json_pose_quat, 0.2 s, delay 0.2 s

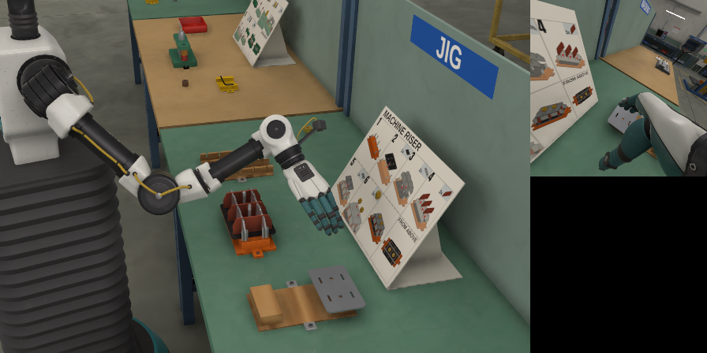R 538 -550 141, 28 -11 -96, 0 -99 11, 96, tips 15 -12 123, 21 105 125, 4 107 125, -13 107 122, -28 104 103. Base. Camera -127 -1619 960, 37 78 -50, 90 -43 1
{"arm": {"position": [0.538, -0.550, 0.141], "rotation": [0.054, 0.989, 0.009, 0.139], "gripper": 0.096, "thumb": [0.015, -0.012, 0.123], "index": [0.021, 0.105, 0.125], "middle": [0.004, 0.107, 0.125], "ring": [-0.013, 0.107, 0.122], "little": [-0.028, 0.104, 0.103]}, "base": [0.000, 0.000, 0.000]}

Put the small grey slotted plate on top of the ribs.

{"arm": {"position": [0.529, -0.578, 0.138], "rotation": [0.040, 0.980, 0.157, 0.113], "index": [0.021, 0.105, 0.124], "little": [-0.028, 0.105, 0.103]}}
